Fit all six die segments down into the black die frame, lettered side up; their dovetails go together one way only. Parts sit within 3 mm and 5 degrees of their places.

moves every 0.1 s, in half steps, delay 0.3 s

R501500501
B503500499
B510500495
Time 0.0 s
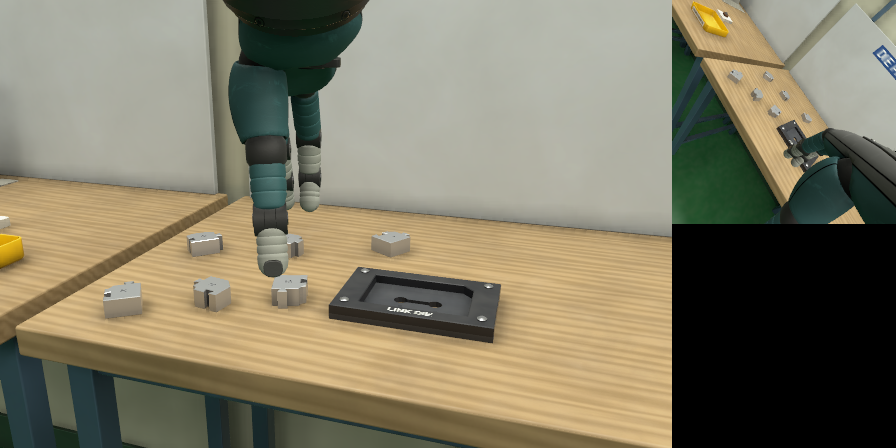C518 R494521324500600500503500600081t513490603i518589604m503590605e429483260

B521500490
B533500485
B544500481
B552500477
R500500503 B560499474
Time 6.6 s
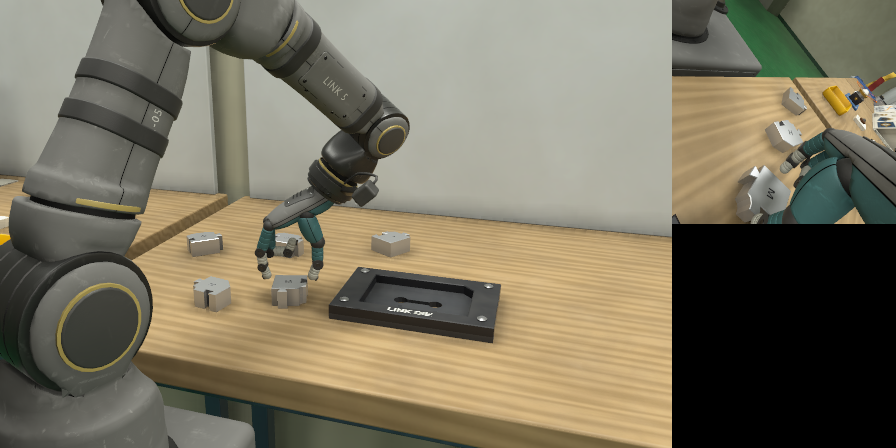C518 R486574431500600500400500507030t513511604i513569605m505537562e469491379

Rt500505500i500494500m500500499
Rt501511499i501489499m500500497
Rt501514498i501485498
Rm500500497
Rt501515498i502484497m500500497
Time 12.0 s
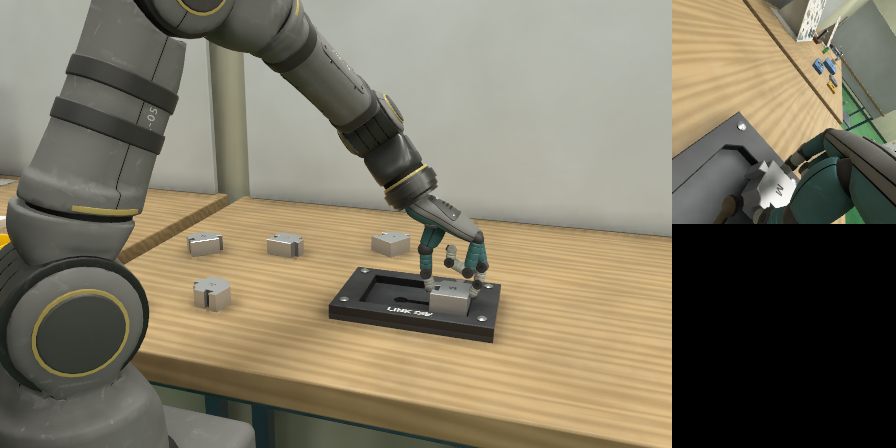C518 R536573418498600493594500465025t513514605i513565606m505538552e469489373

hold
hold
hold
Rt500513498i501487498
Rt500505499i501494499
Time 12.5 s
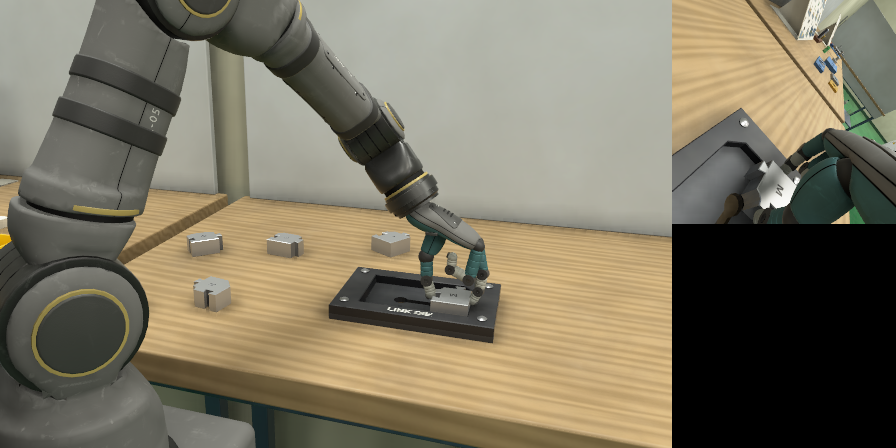C518 R536575417498600494594500465025t513514605i513565606m505538552e470489373

R500494500t500499500i500501500
R500490500t500499500
R500478500t500499500i500502500
R495468503500496500500t500498500i500502500
R467458522500474500500t500495500i500504500
R435454547499446501500i500504500m500499504
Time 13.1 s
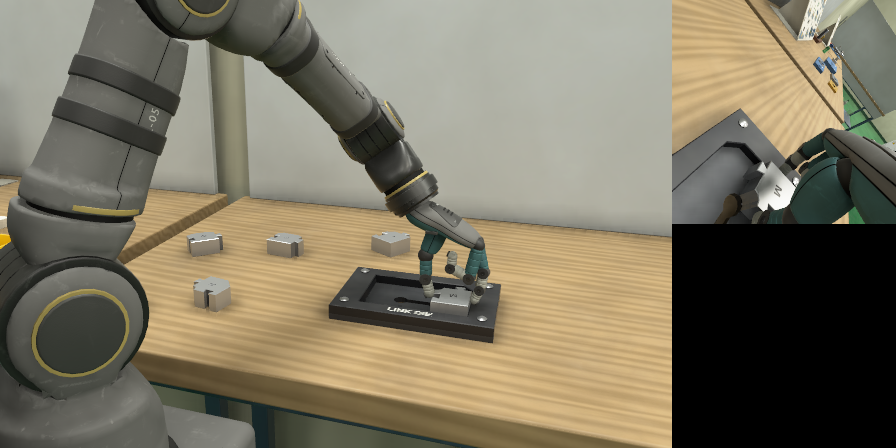C518 R536574417498600494594500465028t513512605i513567606m505538552e469489373

R402462568499422501500m500498506
R386474578499410501500m500499507
R378484584500406503500m500500505
R376490586500404503500m500501504
R375494587500404506500
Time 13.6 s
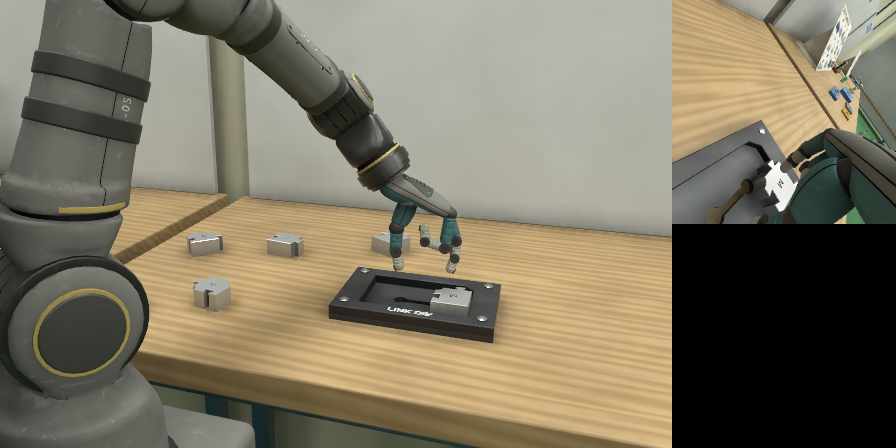C518 R526566424499600493600500493033t513508605i513571606m505536557e462486369

R375496587500404506500m500500502
R375498587500404506500
R375500587502404504500
R375502587503404505500
R375504587503402505500
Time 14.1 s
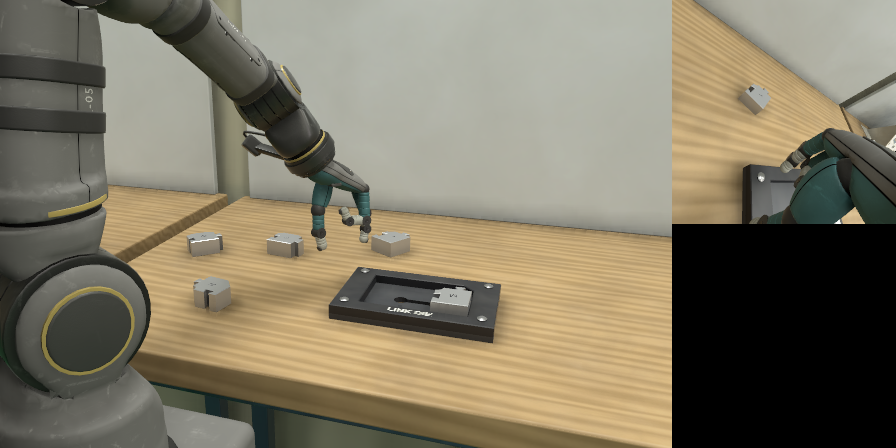C518 R501565441502600493583502555034t513507605i513571606m505537562e452484363

R378506587503402505500
R378508587503404505500
R377512588505404507500
R379514588505404507500e562524566
R387520582503410508500
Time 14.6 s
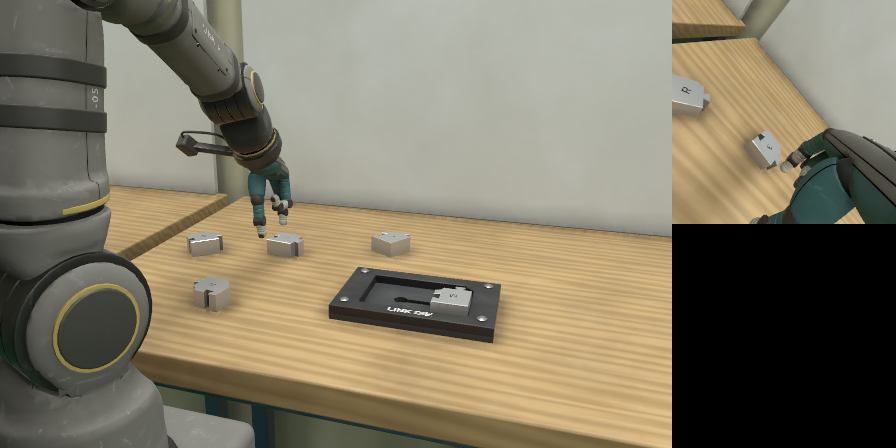C518 R474565459504600495525504597034t513507605i513571606m505536562e453484366

R401522573503420508500
R427524553505438507500
R453524536505458507500
R477518517503476505500
hold
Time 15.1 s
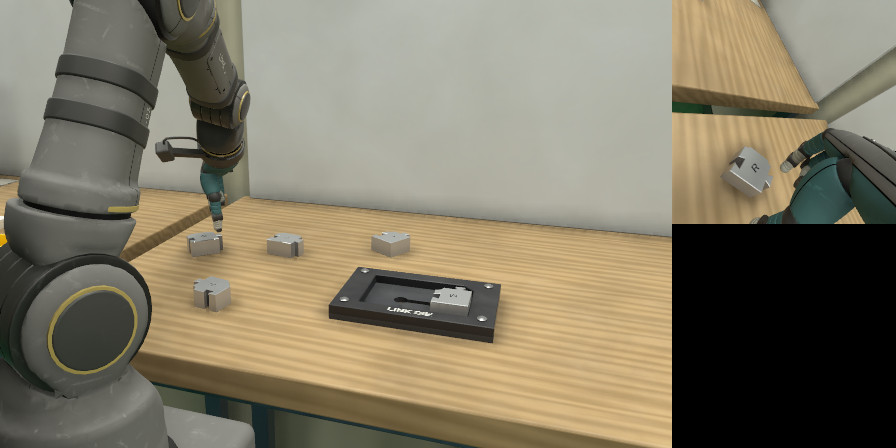C518 R454569473502600498471502596034t513507605i513571606m505536562e462488377

hold
hold
R501500501500500500500
hold
hold
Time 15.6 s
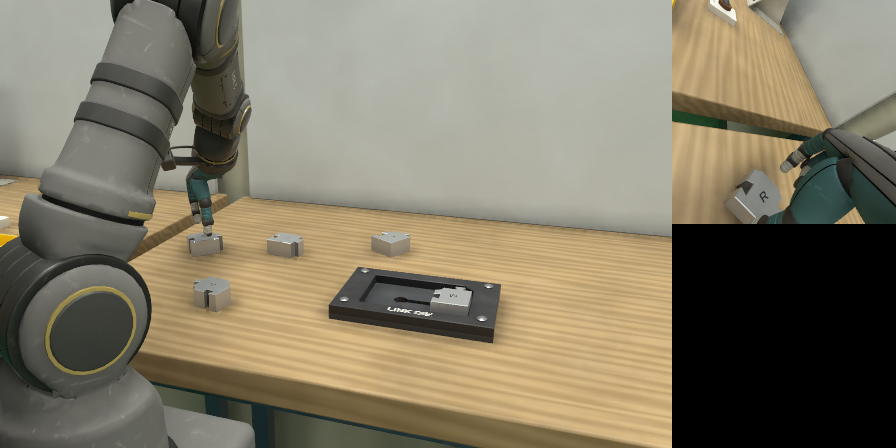C518 R449572476500600500457500590034t513507605i513571606m505536562e468493383

hold
R501510499t500505500i500496500
R501518499
R503528500i500496500
R501528501t500504500i500495500
R501522501t500504500i500495500
R500514500t500504500i500495500
Rt500504500i500494500
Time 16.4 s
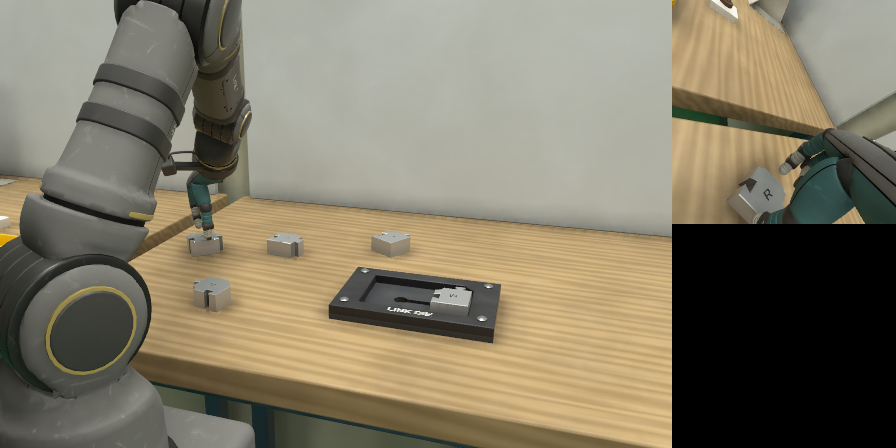C518 R449574476500600500457500590028t513511605i513568606m505536562e469493384

R501504499t500501500i500497500
Rt501507499i501492499m500500499
Rt501512498i502487497m500500497
Rt501514497i502485496
Rt501515497i502483496m500500497
Rm500500497
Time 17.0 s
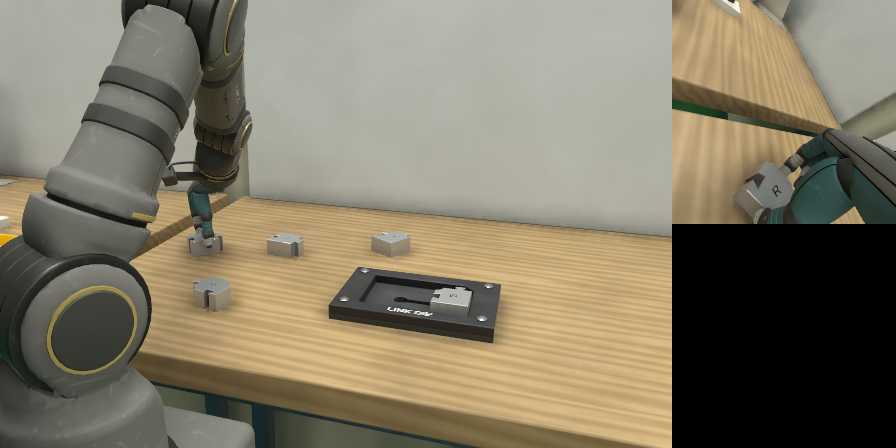C518 R449577477500600500457500590022t513515605i513563606m505537562e470494385

hold
R500492500m500500497
R500480500
R516460488500506500500
R545438467500516500500m500500498
R577432443500526500500
R602438424500532500500
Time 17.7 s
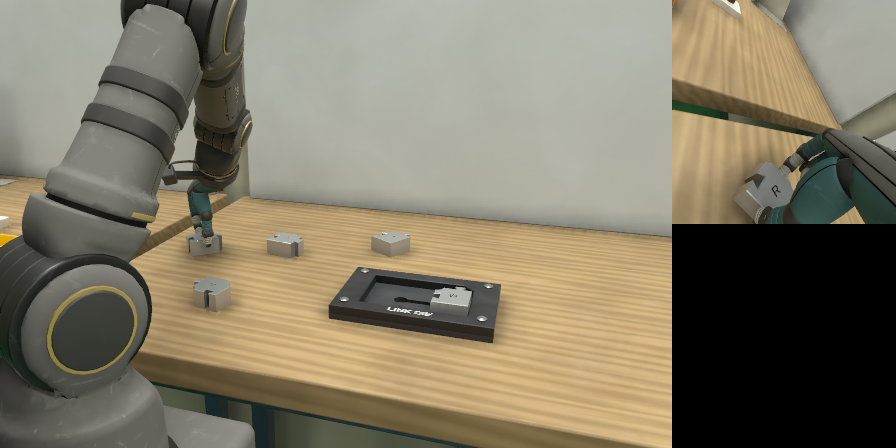C518 R449576476500600500457500590021t513516605i514562605m505537556e470494385

R616456413500534500500m500501498
R623470409499534499500
R626482406499534499500
R627486404499534499500
R629490403499534501500
